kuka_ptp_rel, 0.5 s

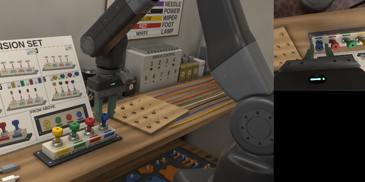R joints -43 40 99 0 42 -168, 424 253 78, 0 -1 -100, -52 86 0, 37. Torso joints 462. Base. Camera -448 431 492, 90 -28 -34, -25 -96 11

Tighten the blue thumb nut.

PTP_REL {A1 0.17, A2 -0.04, A3 0.10, A4 0.43, A5 -0.34, A6 -0.84}
GRIP(12.8)
